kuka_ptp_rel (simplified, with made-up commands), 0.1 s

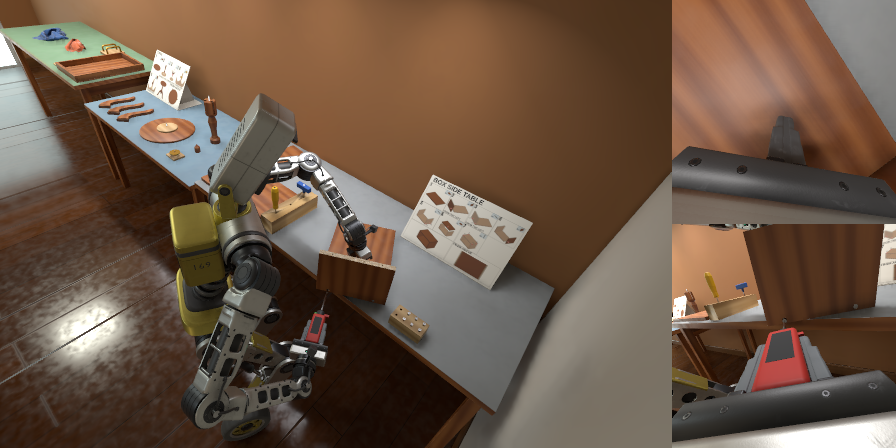R joints -50 36 5 108 -32 54 -133, 233 -206 755, 58 81 0, 81 -58 4, 42. L joints 91 5 -116 81 -105 63 89, 500 -11 772, 32 3 -95, 8 -100 -1, 0. Torso joints 340. Base. Camera -50 -776 1780, 35 66 -66, 91 -40 9

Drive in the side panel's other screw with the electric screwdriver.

R: PTP_REL {A1 0.23, A2 0.07, A3 -0.08, A4 -0.02, A5 -0.03, A6 -0.13, A7 0.15}
R: GRIP(31.8)
